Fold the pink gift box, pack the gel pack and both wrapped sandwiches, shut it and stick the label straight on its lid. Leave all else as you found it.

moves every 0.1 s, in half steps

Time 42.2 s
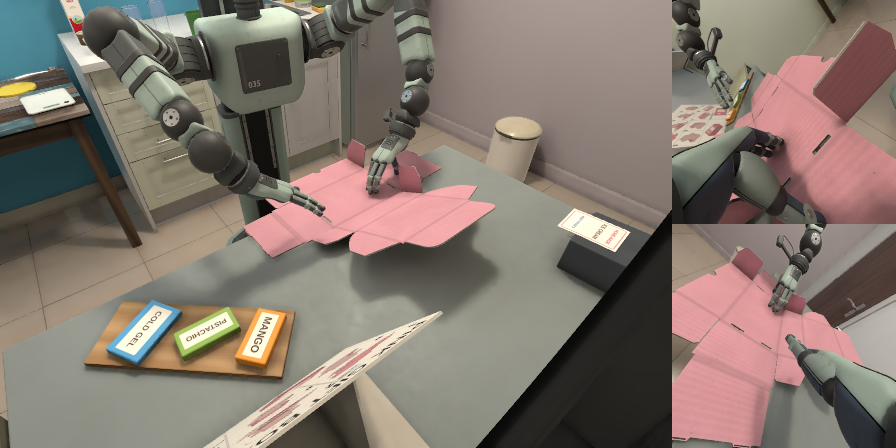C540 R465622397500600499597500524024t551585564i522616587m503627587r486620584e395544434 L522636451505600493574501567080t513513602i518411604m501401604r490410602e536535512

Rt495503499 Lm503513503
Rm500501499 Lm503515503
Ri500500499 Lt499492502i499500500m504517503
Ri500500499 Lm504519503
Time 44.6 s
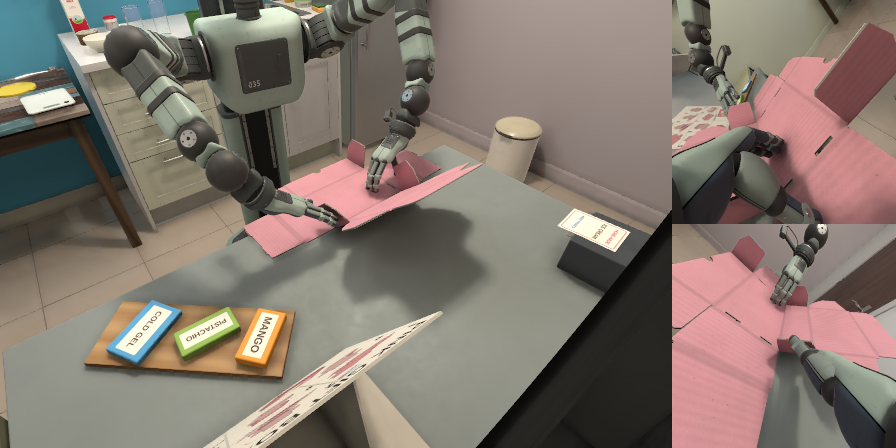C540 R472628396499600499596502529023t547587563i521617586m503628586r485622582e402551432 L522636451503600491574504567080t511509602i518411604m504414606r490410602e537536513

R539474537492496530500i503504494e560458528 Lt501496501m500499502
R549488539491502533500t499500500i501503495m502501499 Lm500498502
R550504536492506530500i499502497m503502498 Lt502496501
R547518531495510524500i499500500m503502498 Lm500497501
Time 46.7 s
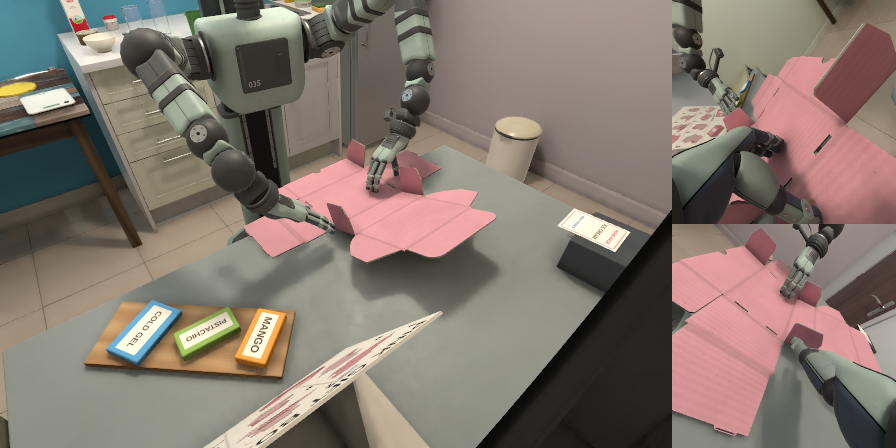C540 R469629390490599496593511534024t546587563i522618585m504629586r485622582e409552432 L522636451504600491575503566080t512508603i518411604m503411606r490410602e536536513

Lt505499500
Lt505498500
Lt506498500m500498500
Lt506497500m501501501
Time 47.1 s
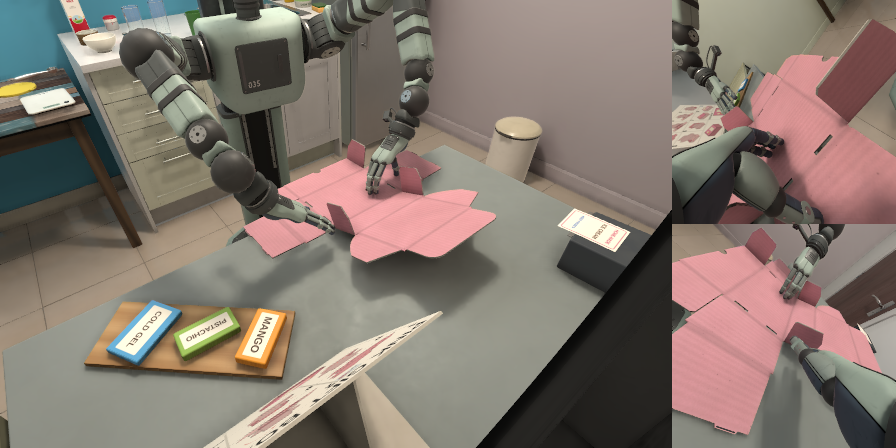C540 R469629390490599496594511534024t546587563i522618584m504629586r485622582e409552432 L522636450506600493575500567080t512509603i518410604m502401604r490410602e535535512

Lt506497501m501504502
Lm501506502
Li500501500m502508502
Lm502509502
Ri500499500 Li500501500m502510502
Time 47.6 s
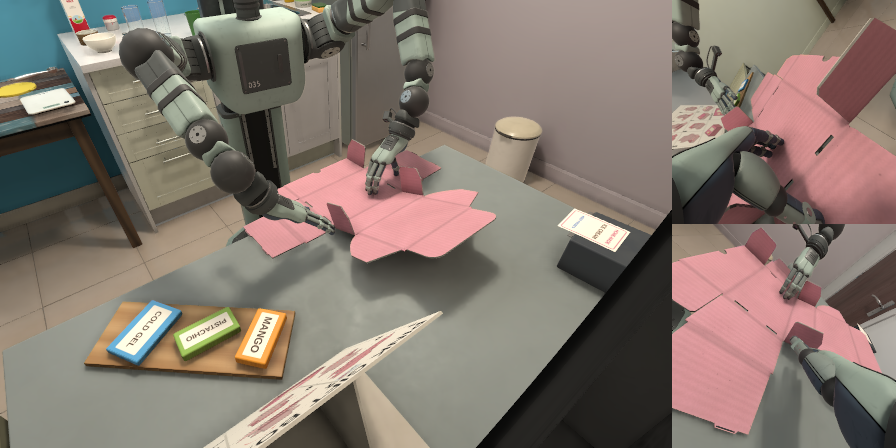C540 R469629390490599496594511534024t546587563i522618584m504629586r485622582e409552432 L522636450505600493575501567080t513511602i518411604m502402604r490410602e535535512

Lm502512502
Lm503513503
Ri501504495 Lm503514503
R501500502 Li500501501m503515503
R489504509503500496500 Lm502515503
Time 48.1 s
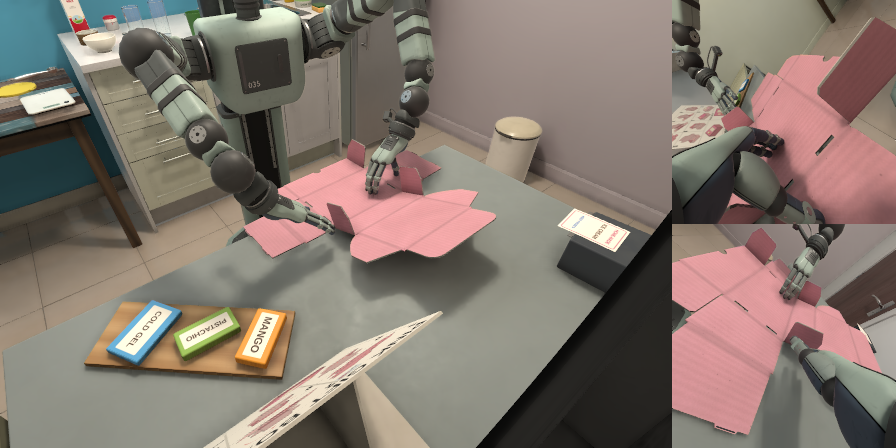C540 R469629390490599496594511534023t546587563i522617586m504629586r485622582e408552432 L522636450505600492575501567080t513511603i518411604m503405604r490410602e536535512

R472508520503500494500 Li499501500m502515503
R451514535503500489500 Lm502515503
R432516547506500485500 Lm502515503
R423518555506500483500 Li499501500
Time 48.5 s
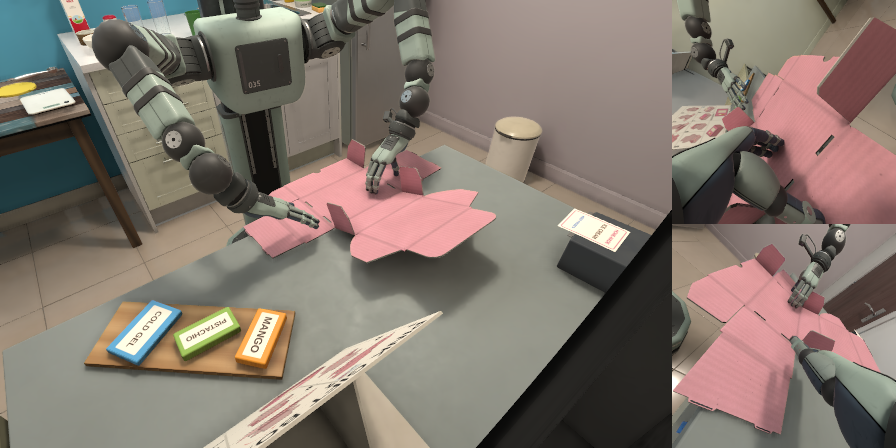C540 R459632397498600499594502534024t546587563i522618585m504629586r485622582e395548432 L522636450505600492575502566080t513511603i518412604m503410604r490410602e536535512

R420522557508500482500e398498507 Li499504501
R422522558508498482500 Li500505501m502511503
R423522555508498482500 Li500506502
R429524554508500482500 Lt505495501i500506502m502509504
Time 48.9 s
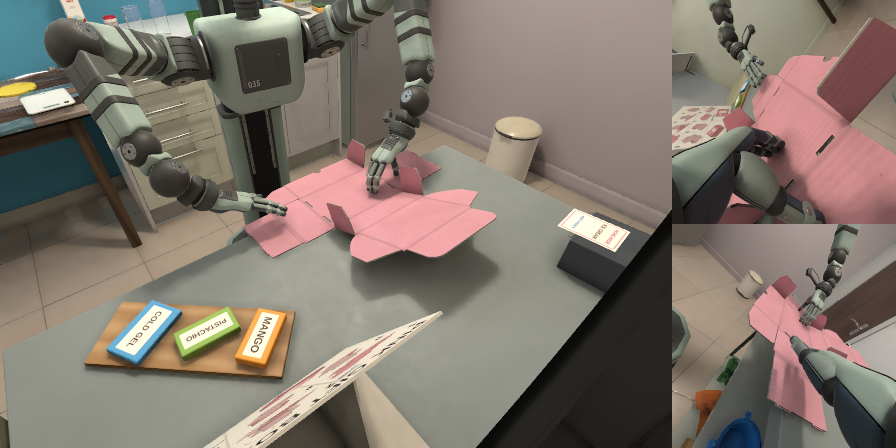C540 R441637409512599504593487534024t546587563i522618585m504629586r485622582e374548435 L522636450504600491575503566080t513511603i517415605m504413604r490410602e536536513

R438532553508500482500 Li500507502
R459544546507500480500 Lt504495500i500505501m501508503
R478558542508500477500 Lt504496500m501508503
R494562538509500479500 Lm501507503
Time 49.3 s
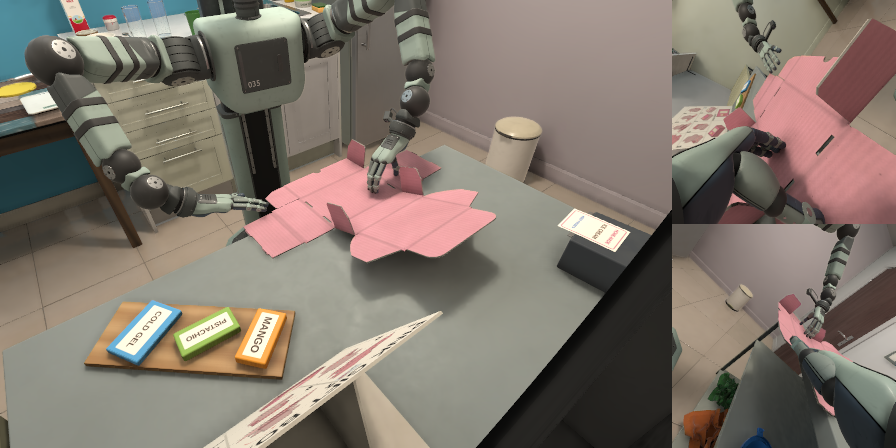C540 R431647420528596509590470533024t546587563i522618584m504629586r485622582e361557436 L522636450504600491575503567080t513510602i517417606m504412605r490410602e536536513

R503556535508502482500
R516540532506502485500
R527520531 L505534513i501503501m501506503
R531498526500498500500 Li501504501
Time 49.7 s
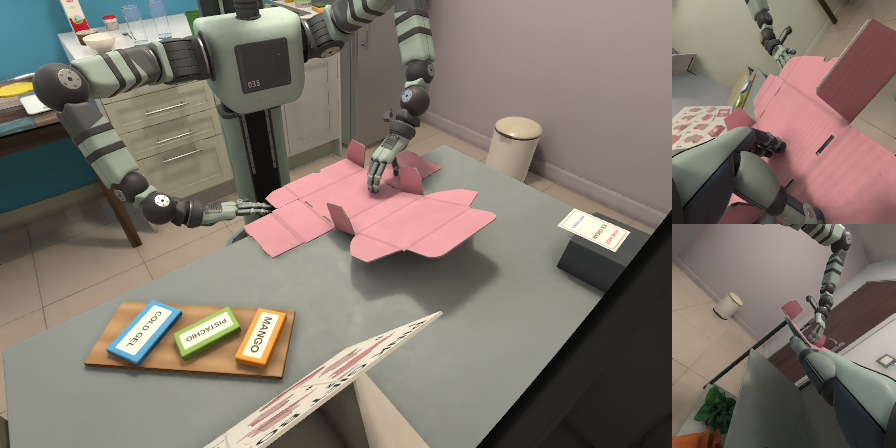C540 R434656428538592513586460531024t546587563i522618584m504629586r485622582e361567434 L522636450504600491575503567080t514510602i517418606m504412606r490410602e537536513

R528480521498496505500i500499500 Lt503497500m501505502
R518460508497496511500e504456507
R510444501494494517500e499442514 Li500504501m501505502
R510438501492492523500i500504495e513424515 Lt502497501m501504502
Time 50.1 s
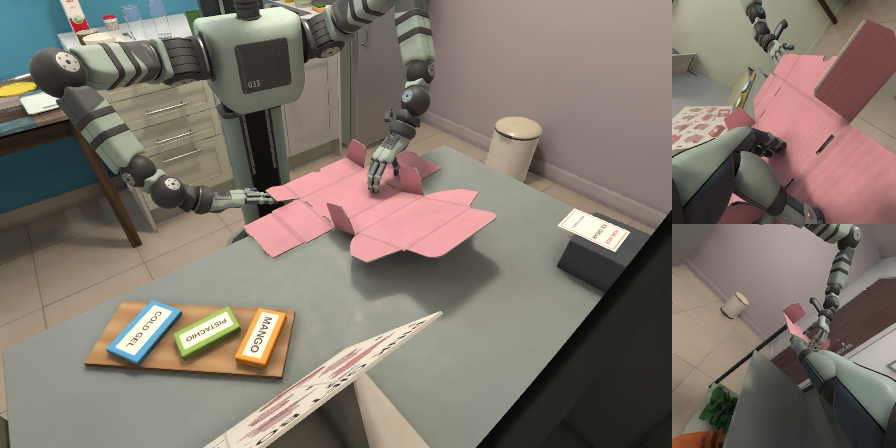C540 R438648430530595511588468535022t546587563i522616587m504628586r485622582e362558436 L522636450503600491575504567080t514510602i517418606m504412606r490410602e537536513

R516434505490492526500e530414517
R525438511485492531500e546410520 Li501503500
R530444520486490536500m500503497e561414523 Lt502496501m501503501
R539456529482488538500m500503496 Li501502500m501502501
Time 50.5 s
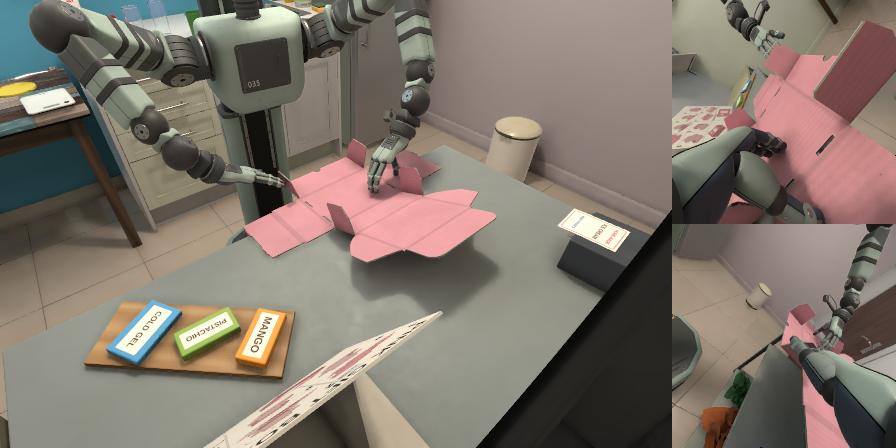C540 R441634432507600503590493543023t546587563i522618585m503627588r485622582e372539440 L522636450503600491574504567080t514510602i517418606m504412606r490410602e537536513

R546470536480488539500m501504496 Li500504501m500502501
R548494537483488535500m501503496 Lt502497500i500505501m500502501
R547514531486488528500 Lm500502501
R537522521488490520500m501500500 Li501506501m500502501
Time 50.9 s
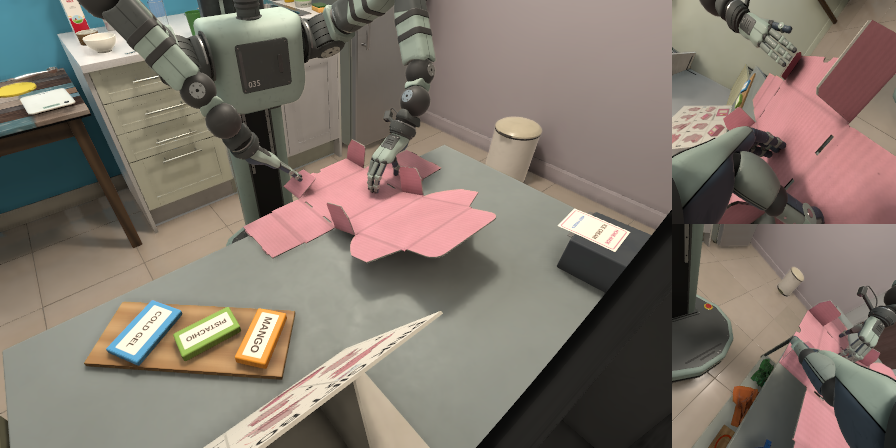C540 R451632440481598489584522549024t546587563i522618585m503629586r485622582e395527445 L522636450504600491574503567080t513509602i517417606m503411605r490410602e536536513

R523520512492494511500m501499501 Li501507502
R505508502m501503496 Lm500501501
R492492491501498497500
R475474475503500494500 Li501506501
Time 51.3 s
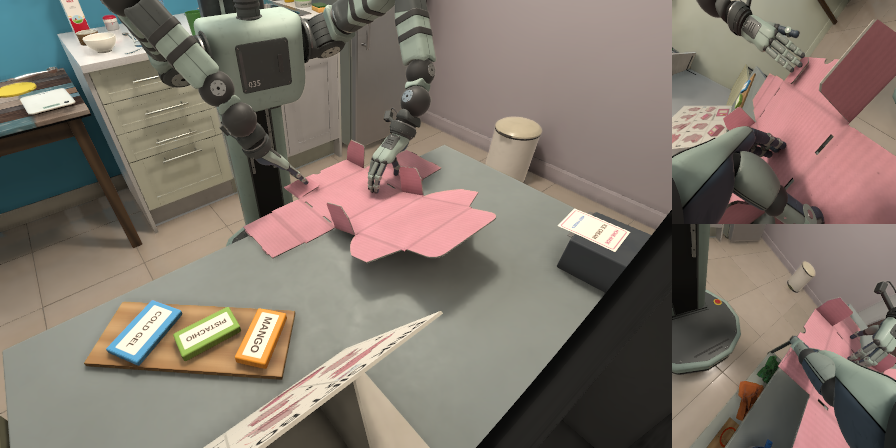C540 R453633440478596485582526551024t546587563i522618584m504629586r485622582e400527445 L522636450504600492574503567080t513509602i517417606m503411605r490410602e536536513

R461462463507500492500m500499500 Li501505501
R448468453505502493500m500501497
R437484446503504494500m500501498 Li501504501
R433506446506512490500m499501498 Lm500501501
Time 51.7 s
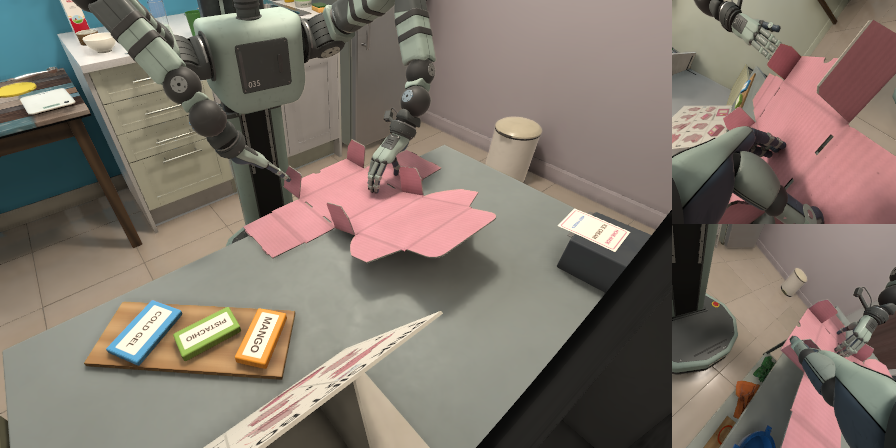C540 R442626431484598489584520551023t546587563i522618584m504628587r485622582e386526446 L522636450504600492574503567080t513509602i517417606m503411605r490410602e536536513

R429524448509522483500m499500500 Lt503497501
R428534446511528475500 Li502504500m500501501
R426540445512530473500i500499500m500500499 Li502503500
R428538442511524475500e412572494 Lm500500501
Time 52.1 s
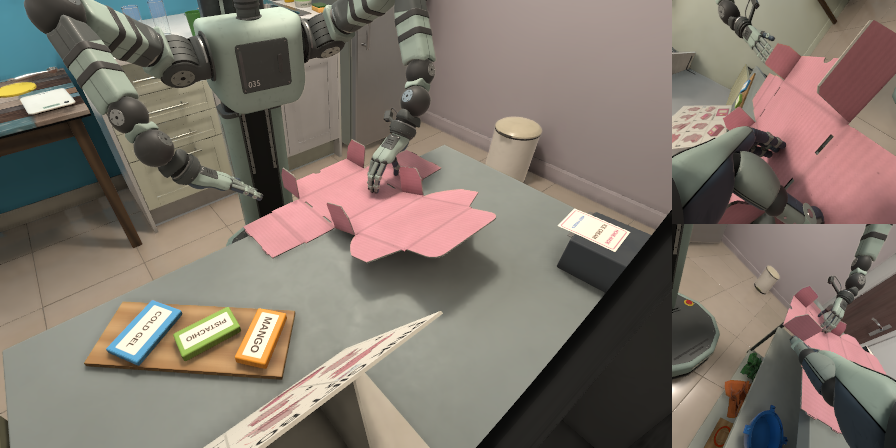C540 R425633419500600499594501534022t546587563i522618585m503627589r485622582e366537444 L522636450504600492574503567080t513509602i517417605m504411605r490410602e536536513

R435532442507518480500e434566496
R450524452505512484500i501504495m500503496 Li502504501
R467516466503506489500 Lt503498500i502505501
R483508482 Li501506501
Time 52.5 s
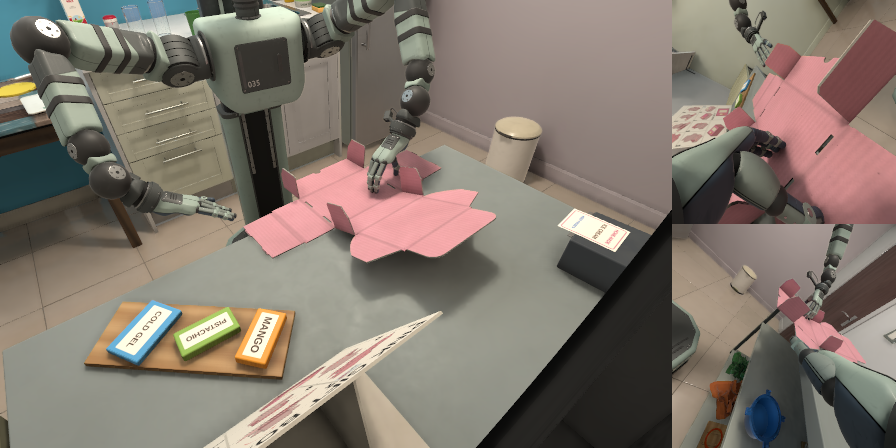C540 R413639409513599503596487525021t546587563i522617586m504625590r485622582e355549443 L522636450504600492574503567080t514509602i517417605m504411605r490410602e536536513

R497502495 Li501506502m500499501
R503500501500500500500m500503496 Li501507502
Li501508502
hold
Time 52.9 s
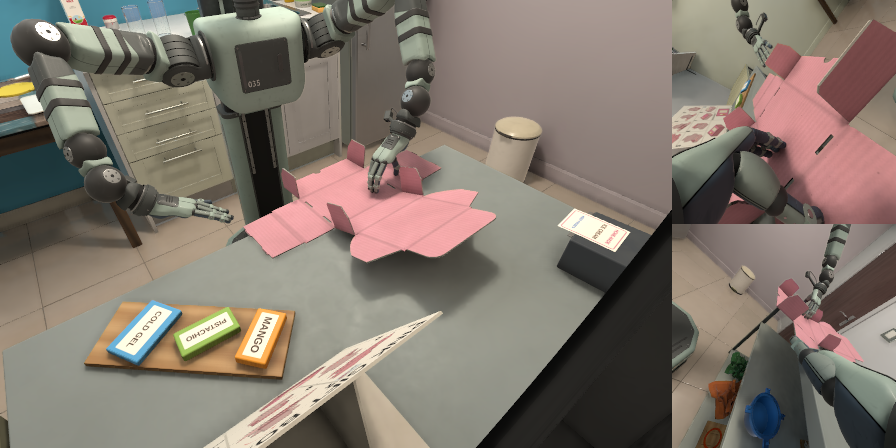C540 R413639408514599503596486524022t546587563i522618585m504626589r485622582e354549443 L522636450504600491574503567080t514509602i517417606m504411605r490410602e536536513

hold
hold
Lm500498501
hold
hold
Lm499498500
hold
Lt503497501m499497500
Li502507501
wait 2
Ri499500500 Li502509502
Li502510502
Lt503498500
Ri500500499 Li502508501m500499500
hold
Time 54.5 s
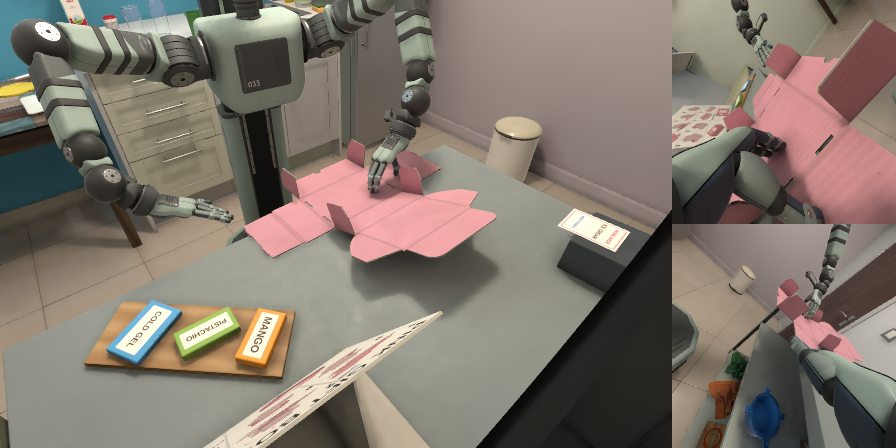C540 R413639408514599503596486524022t546587563i521617586m504626589r485622582e354549443 L522636450504600492574503567080t514509602i517417606m503409605r490410602e536536513

Li502509502
R502500499i501503496 Li502510502
R504504500501502497500i501505494 Lm501500500
R505514502501502493500 Li502508502
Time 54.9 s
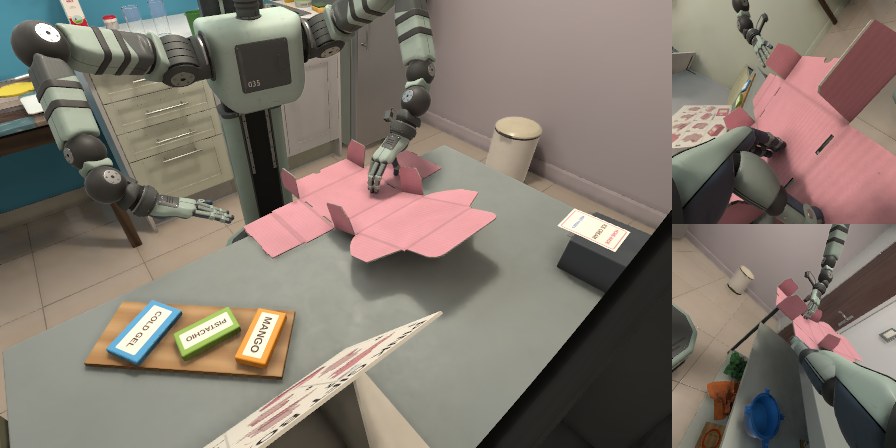C540 R413640408515599503596484524022t546587563i522617586m504626589r485622582e354550443 L522636450503600492574503567080t514509602i518417606m503409605r490410602e537536513

R508530502504504486500 Lm500501500
R511546503506506478500 Li502508501m500501500
R512554505506506474500 Li502507501
R516554507506508474500 Li502506501m500502500
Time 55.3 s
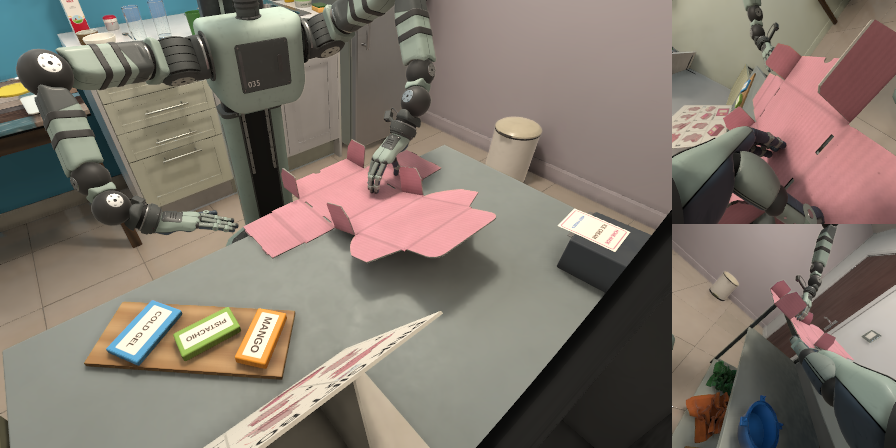C540 R416650409532595507593468519023t546587563i522618584m504626589r485622582e351562441 L522636450503600492574503567080t514509602i518417606m503409605r490410602e537536513

R524542510504506479500
R533526514502504487500
R542510518501502493500
R548502521
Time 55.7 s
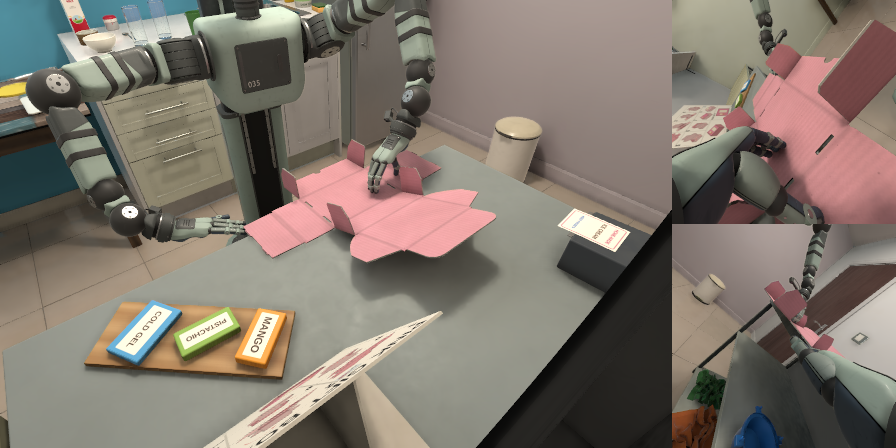C540 R424655413540591507590459516023t546587563i522618584m504627589r485622582e352570439 L522636450503600492574503567080t514509602i518417606m503410605r490410602e537536513

R545494518 Li502506501
R536480514500496500500
R530462508499492498500 Lt503497501
R526448506501490497500 Li502507501
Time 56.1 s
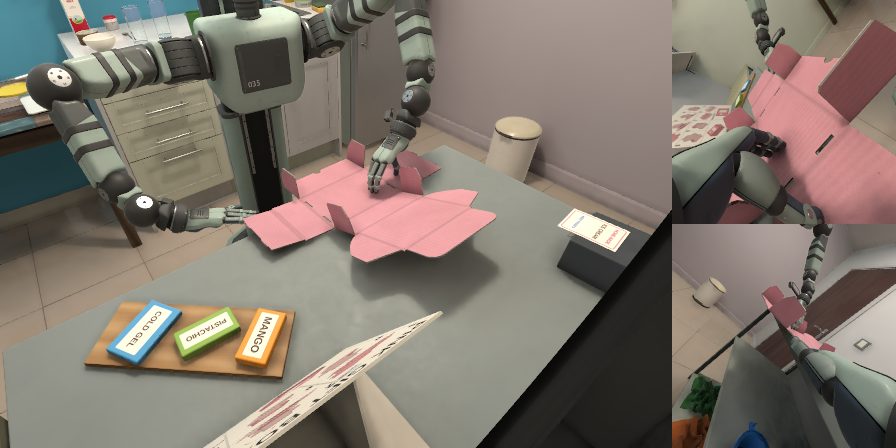C540 R431649415541591509589458520023t546587563i522618584m504627589r485622582e355568438 L522636450503600492574503567080t514509602i518417606m503410605r490410602e537536513

R528440509502486499500
R536440514500484500500i500499500m500500499 Li501508502
R548446519500482500500m501503495 Li501509502
R555458524500480500500m501505494e528482489
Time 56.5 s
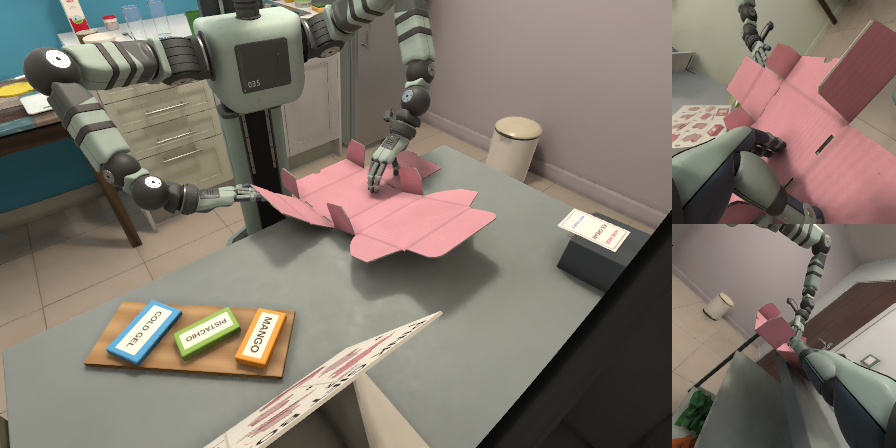C540 R440637419540591514585458530020t546587563i522616587m504624591r485622582e358560437 L522636450504600492574503567080t514509602i517417606m503411605r490410602e536536513

R558470525500480500500i501504495m501506492 Lt503498500i502507501
R555486524500480500500m500504494
R551496522500480500500m500503495
R546502520501482502500m500501497
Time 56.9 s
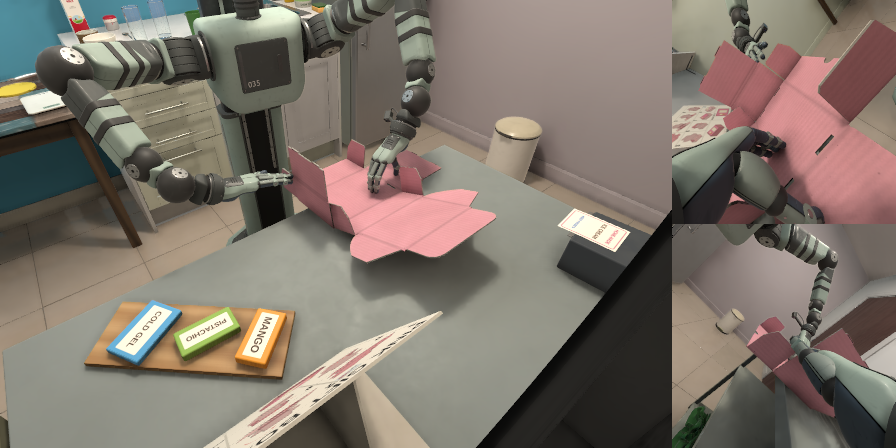C540 R451633424538590520579457543024t546587563i522618585m503630584r485622582e367559433 L522636450503600492574503567080t514509602i517417606m503410605r490410602e536536513

R533504514499488503500m501498501
R510506506499498503500m501498501 Li502508502
R484508495499508503500m501497501
R455514489499518503500m501499498
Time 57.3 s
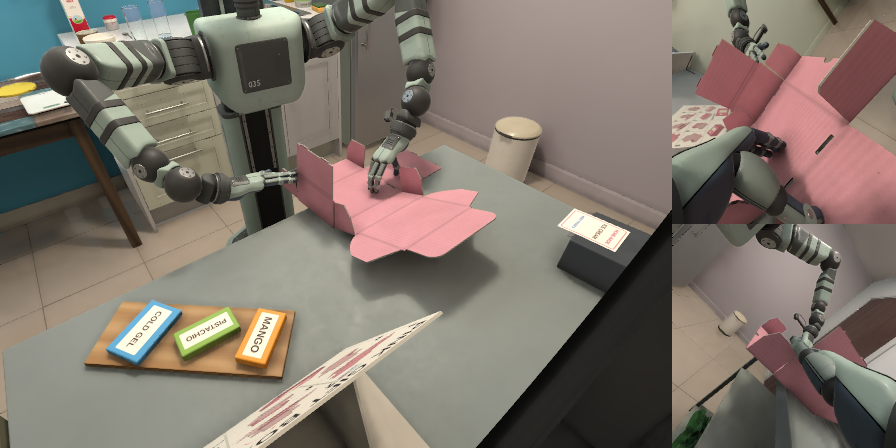C540 R451634425538590520580457542025t546587563i522618585m503632581r485622582e369559433 L522636450503600492574503567080t514509602i517417606m503410605r490410602e536536513

R434518493497524506500m501498499
R426520507497522511500m502496503
R443518525496520509500
R481510540495520503500m500499504
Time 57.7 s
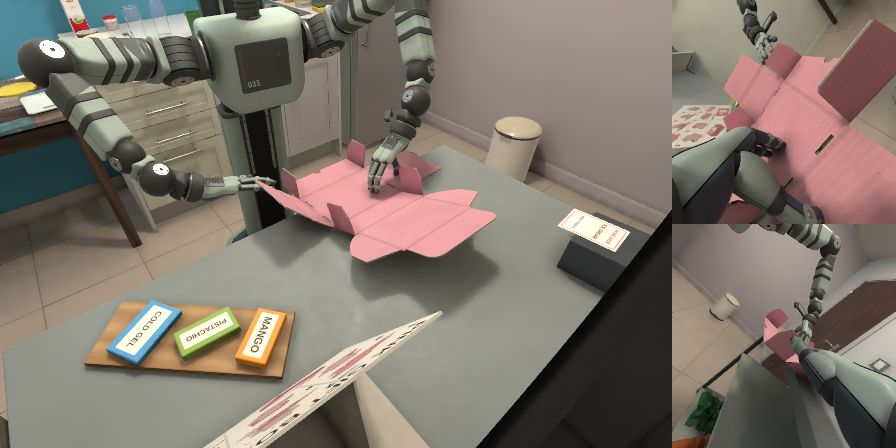C540 R438638428537592511588462529024t546587563i522618584m504629582r485622582e356557440 L522636450504600492574503567080t514509602i517417606m503410605r490410602e537536513

R520502553495518496500m500500503 Lm500500501
R555498561496518489500m500501501 Li502507501
R576496563495520482500m500499502
R584496563498522480500i500502497 Lt503497501
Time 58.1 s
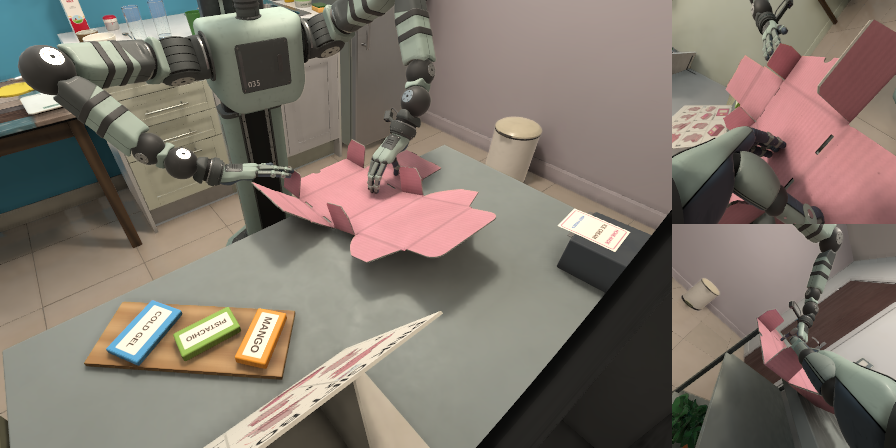C540 R451637441547588502587454517024t546587563i522618584m504630585r485622582e354560439 L522636450504600492574503567080t514509602i518417606m503410605r490410602e537536513

R583492561503526480500
R581490562503528480500
R577486564505530481500
R573480564508530482500
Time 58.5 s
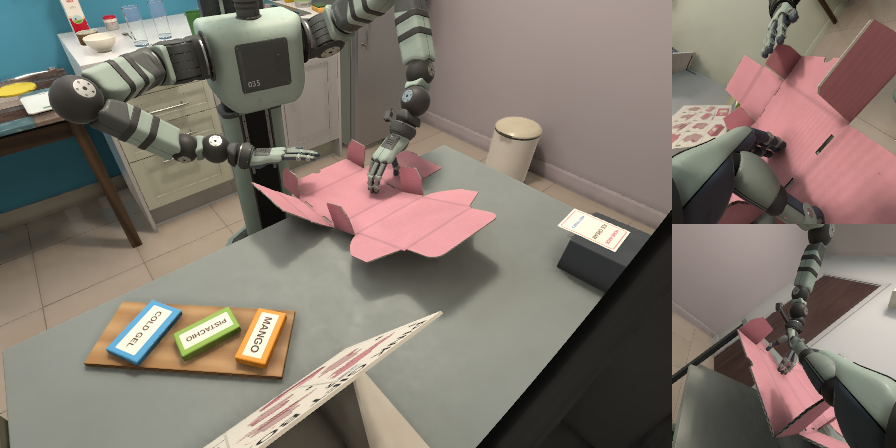C540 R468634455559581494581441498024t546587563i522618584m504629585r485622582e367571431 L522636450504600492574503567080t514509602i518417606m504410605r490410602e536536513

R561478560507524484500
R543482544504518491500 Lt503498500i501508501
R526488526502510495500 Lm499500500
R513494511501504497500
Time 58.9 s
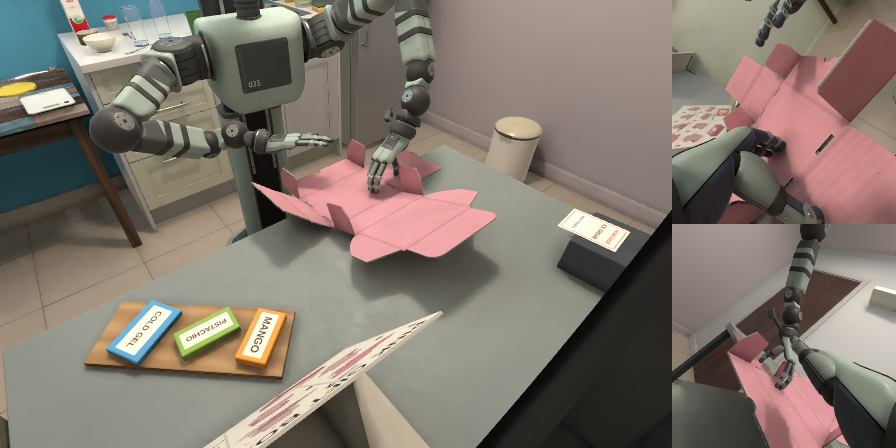C540 R477630464563577489576436487024t546587563i522618584m504629585r485622582e381587428 L522636450504600492574503567080t514509602i518417605m503410605r490410602e536536513

Li501509502
hold
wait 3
R501500502
hold
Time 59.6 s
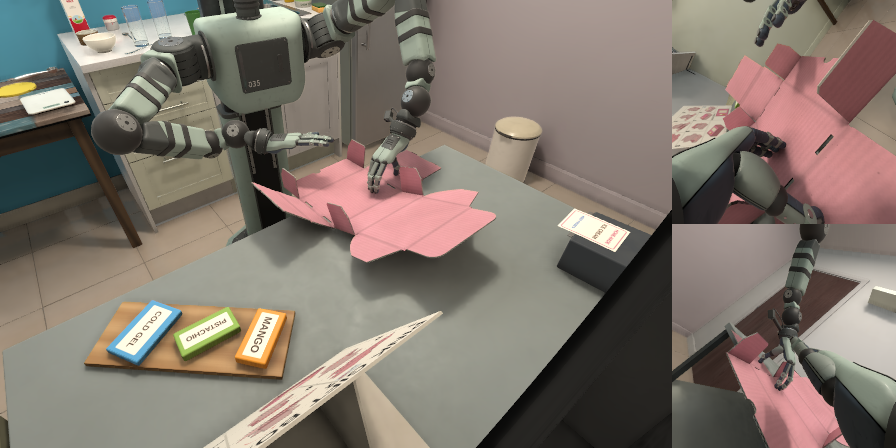C540 R477630465563577489575436487024t546587563i522618584m504629585r485622582e382588428 L522636450504600492575503567080t514509602i517417606m503410605r490410602e536536513

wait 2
Rt504498501i500501499m500499501
Rt517482511i498493507m500493506r500498503 Li502509502
Rt517457527i497482515m499484513r501490509
Rt498434538i496474518m499475516r503483514
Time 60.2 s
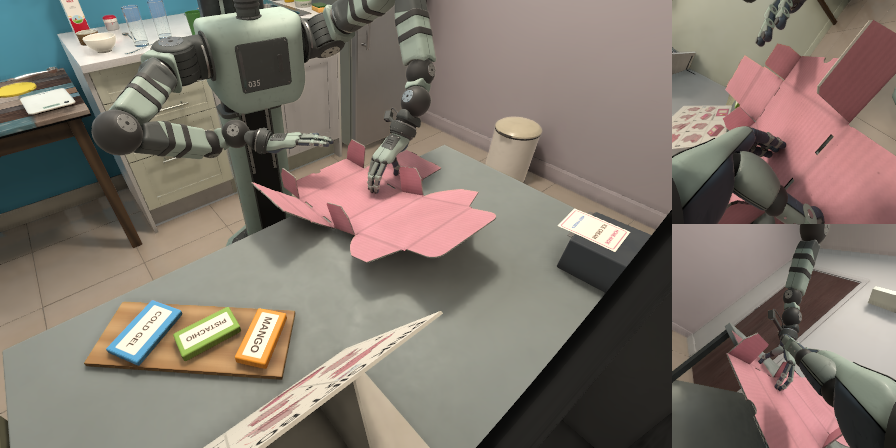C540 R477630465563577489575436487028t556579567i521615587m504625589r486621583e382588428 L522636450504600492575503567080t514509602i517417606m503410605r490410602e536536513

Rt460422533m500469514r503477515 Li502508501
Rt451438518i498486507m500476508r503483510 Lt503497501m500500501
Rm500486503r502486506
Rt482484497r501491504 Li502509502
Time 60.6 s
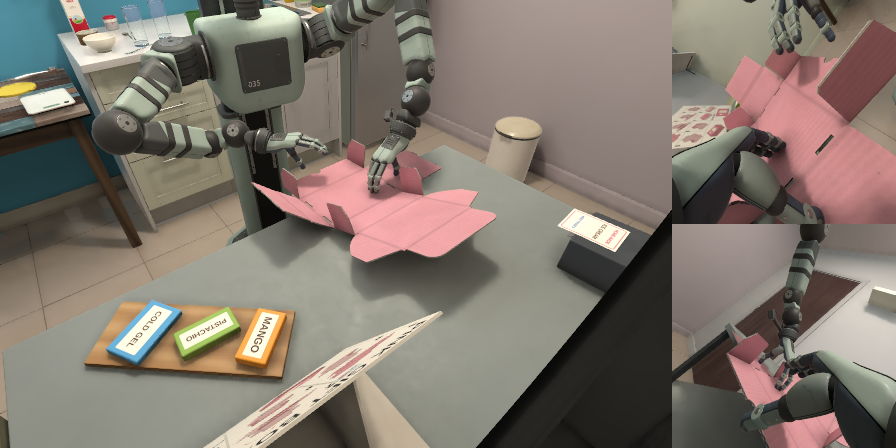C540 R477630465563577489575436487080t520496605i518591604m503591605r489596600e382588428 L522636450504600492574503567080t514509602i517417606m503410605r490410602e536536513

Rt493494498r500494502 Li502510502
hold
R502500499 Li502508502
Rt499499500 Lt503498500i502508501m500499500
hold
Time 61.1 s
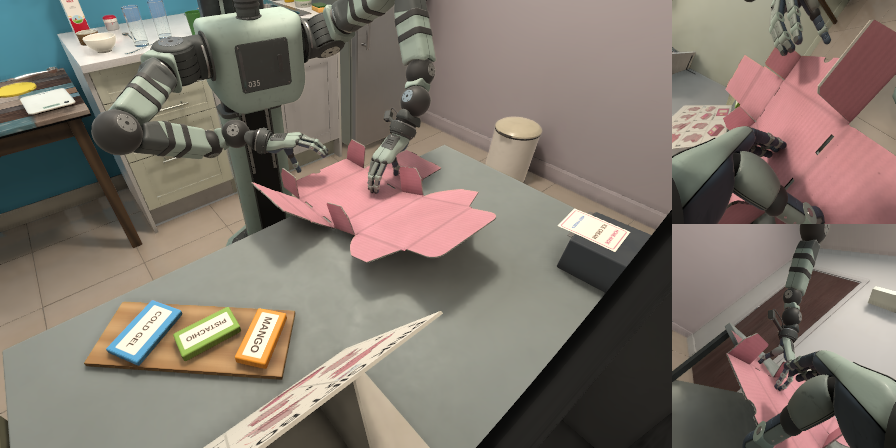C540 R477630465563577489575436487080t513490603i518589604m503590605r489590602e382588428 L522636450504600492574503567080t514509602i518417606m503410605r490410602e536536513

hold
hold
hold
hold
Li501509502
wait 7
Lm499500500
hold
hold
hold
hold
Lm500501500
Lt503497501
hold
hold
hold
Lm501500500
Lt503498500
hold
hold
hold
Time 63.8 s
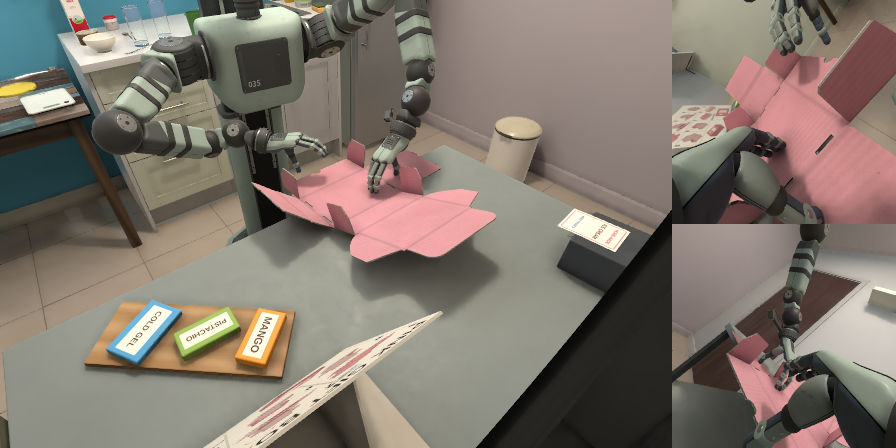C540 R477630465563577489575436487080t513489603i518589604m503590605r489590602e382588428 L522636450503600492574503567080t514509602i517417606m504410605r490410602e536536513

hold
hold
Lm500500501
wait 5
Lm499500500
hold
hold
Lt503497501
hold
hold
Li502509502
hold
Li502508501
Lt503498500i502508501
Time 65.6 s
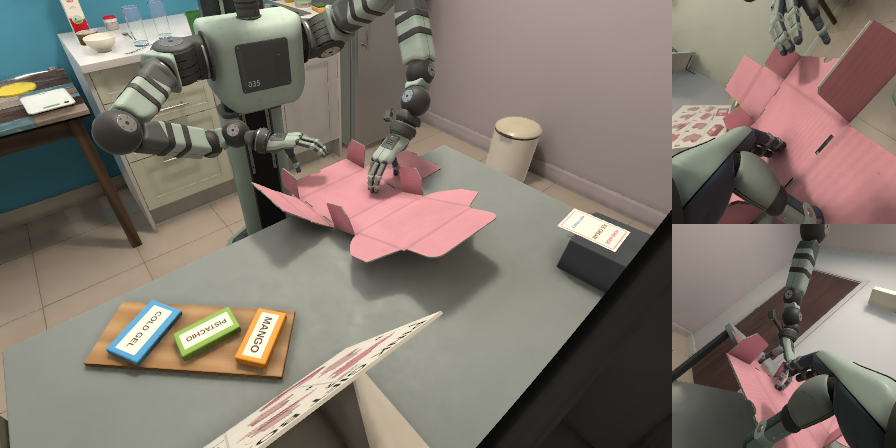C540 R477630465563577489575436487080t513489603i518589604m503590605r489590602e382588428 L522636450504600492574503567080t514509602i517417606m503410605r490410602e536536513

hold
Li502509502
Rt500503501i500497501m500497500r500497500 Li502510502
R503502501499502498500t500506502i500498501m500498500
R505506502t500502501i500499500m500499500r500499500 Li502509502
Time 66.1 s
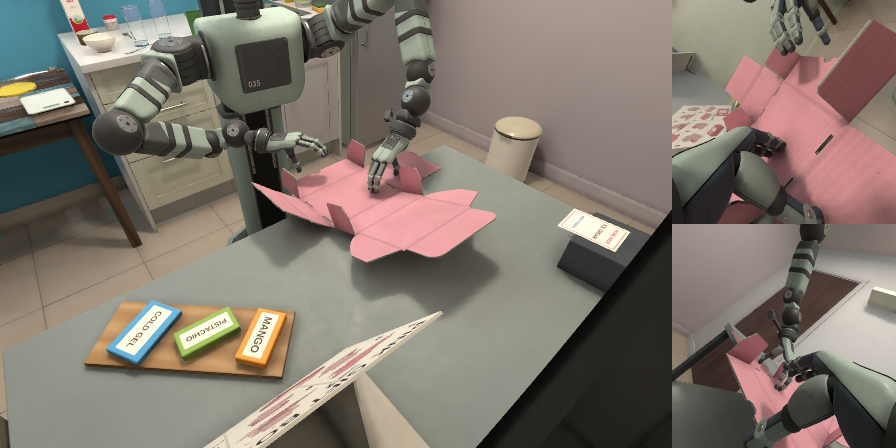C540 R477630465564576488575435487080t513491604i518587605m503588605r489588602e382589428 L522636450504600492574503567080t514509602i517417606m503410605r490410602e536536513

R508510502501504497500t500503501i500498501m500497500r500498500
R510512501500506496500t500503500i500496500m500495500r500496500
R513518495498506492500t500503500 Lm500500501
R515528487496508489500t500506501i500498500m500499500r500497500 Li502508501
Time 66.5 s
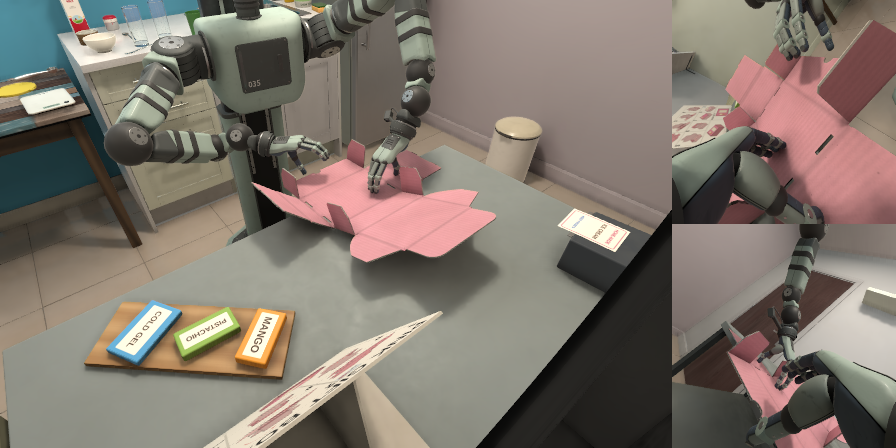C540 R480633465566573486572432484075t513496605i517583605m503584605r489584602e385597430 L522636450504600492574503567080t514509602i517417606m503410605r490410602e536536513

R520538475496510484500t500499500m500499500r500499500
R523538467496512484500t500499500m500499500 Li502507501
R522528469500510491500
R519508476502506503500 Li502509502
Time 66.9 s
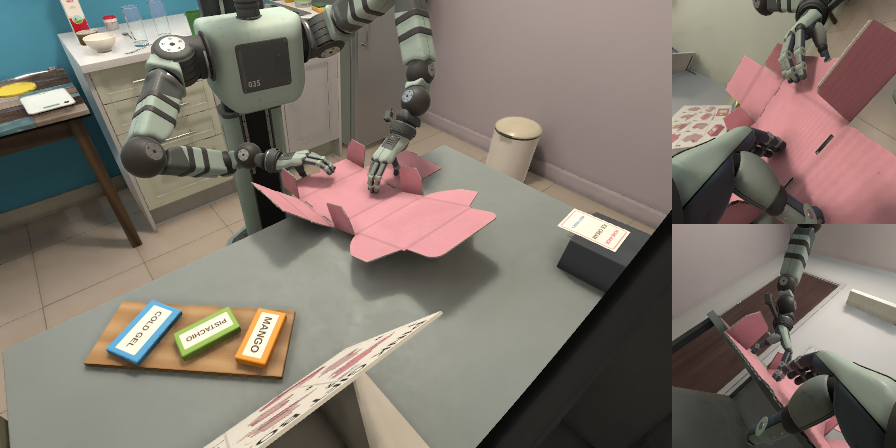C540 R484640459572566479563425481074t513496605i517583606m503583605r489583602e388606433 L522636450504600492574503567080t514509602i518417606m503410605r490410602e536536513

R515486482507504521500
R510474490510502531500r500498500e506424474
R508476489510502531500t499507501i500498500m500499500r500495500 Li502508501
R506482490509504527500t499513502i500495501m500497500r500495500 Lm500501500
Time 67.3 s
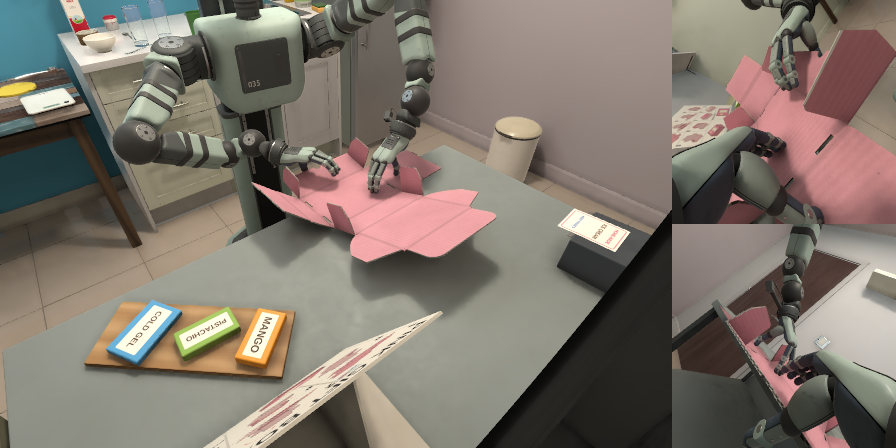C540 R486637456558579482575439475077t515493604i517582606m503583605r490581602e390592428 L522636450504600491574503567080t514509602i518417606m503410605r490410602e536536513

R508484493510504526500t498514502i500495501
R507488496510502526500t498501500i500501500m500500499r500503500e528372493 Lt503497501
R504490491508504526500t498498499i500503499m500501500e534374504
R502492487508506526500t499496499e546386516
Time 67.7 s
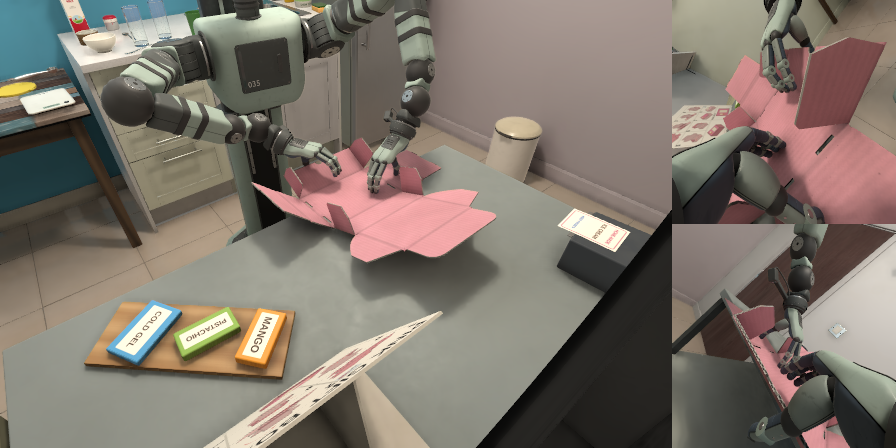C540 R486634455544589485583454470069t513498605i517579606m503581605r490580602e396568427 L522636450504600492574503567080t514509602i518417605m503410605r490410602e536536513

R503494485508508526500e554404522 Li502508502
R502492483509508527500t498501500
R505490476513510536500
R507490471519514547500t498504501r500499500 Li502509502
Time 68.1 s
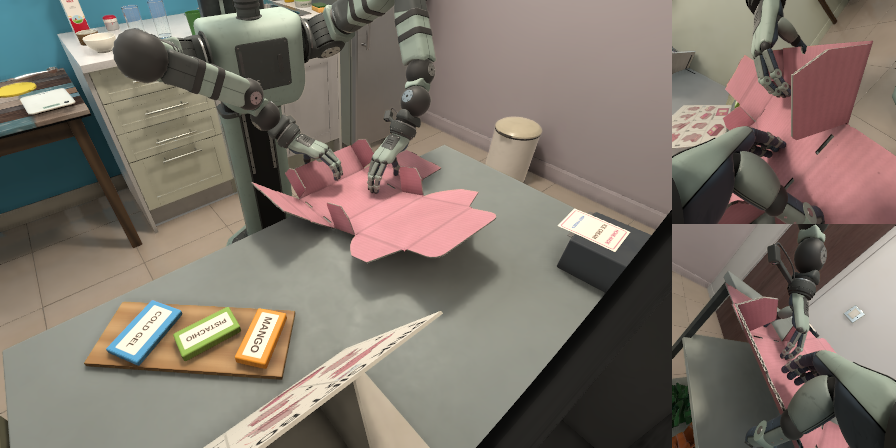C540 R487632452522597491589476461075t514494604i517582605m503582605r489582602e407550433 L522636450504600492574502567080t514508602i518417606m503410605r490410602e536536513

R509490467521518550500i500499500m500499500 Lt502498500
R512492464523518549500
R513496463524516546500t498504501
R513500463525514544500t498505501e546506516 Li502508501
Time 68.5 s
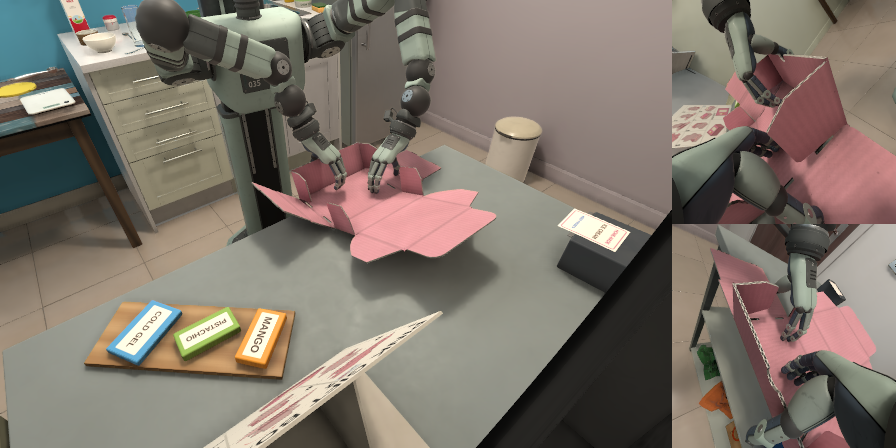C540 R488630447487599508585515449073t513495604i517581605m503581605r490581602e418541440 L522636450504600492574503567080t514508602i518417606m503410605r490410602e536536513

R510508469524510539500
R506516478520504532500
R502516487514502522500t498504500 Li502509502
R499516494511500515500 Li501511503
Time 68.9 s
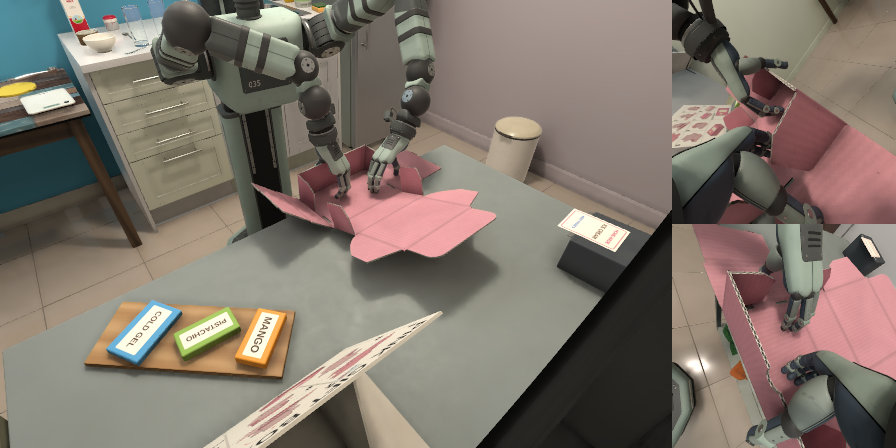C540 R489631443466591523576541449072t513495604i517580605m503581605r490581602e427544443 L522636450504600492574503567080t514508602i518416605m503410605r490410602e536536512

Rt498506501 Lm500502501
R495518496504500507500t498507501 Li502509502
Lt504498501i502507501
Rt498508501 Li503505501m501502501
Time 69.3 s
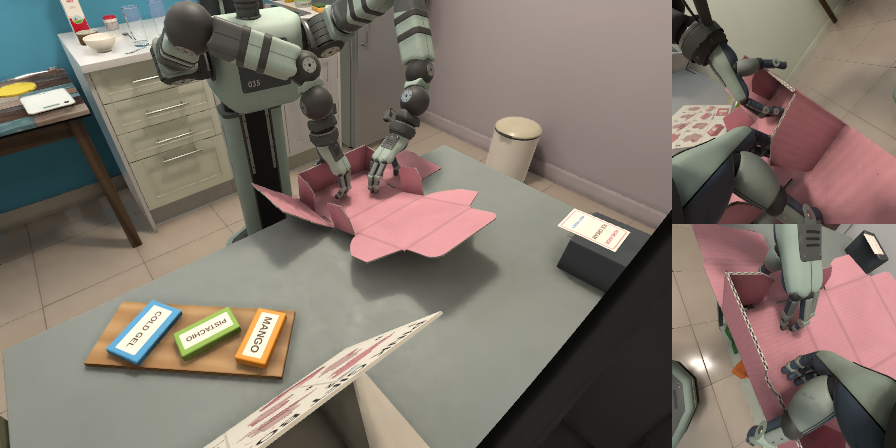C540 R490631443466591524575541449071t513496604i517580605m503581605r490581602e427544443 L522636450504600492574503567080t513509602i517419607m503410605r490410602e536536512

Ri501501500 Li503503500
Rt498508501 Li503501500
Li503499500
Li503498499m501501501
Li503497499
Li503496499
Ri501502500 Li502495498
Rt497507502m500500501 Li502494498m502503501
Li502494498
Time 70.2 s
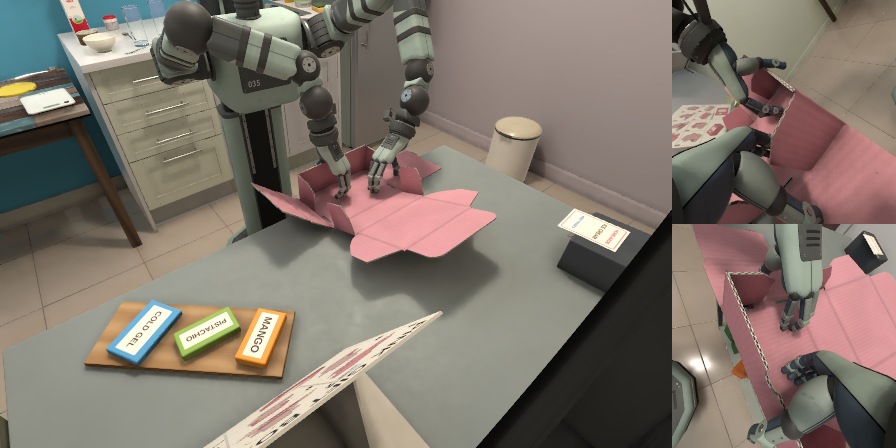C540 R489631443466591523575541449071t513497604i517580605m503581605r490581602e427544443 L522636450505600492574502567080t513508603i518416606m503409605r490410602e536536512

Li502493498
Lt503499500i502493497
Rt499507501i501500500r500498500 Li501493497m502504502
Rt500509501i500497500m500498500r500495500
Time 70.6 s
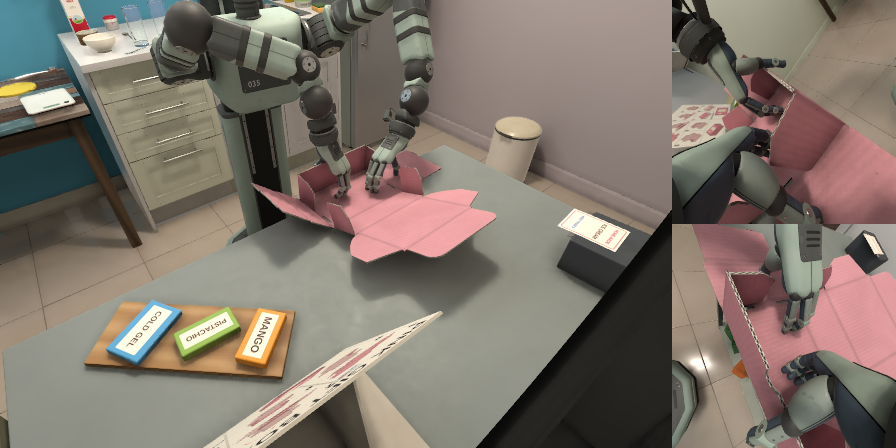C540 R489631443466591523575542449073t513495604i517581605m504581605r490580602e427544443 L522636451505600492574501567080t513508602i520409603m503409604r490410602e536536512

Rt500513502i500494501m500496500r500495500 Li499499499
Rt500514502i500493501r500496500 L503528510i498502501m502505502
Rt500510502i500495501m500499500 L503520510i498503501
Rt499507501i500497500m500501500 L503504510i499502501
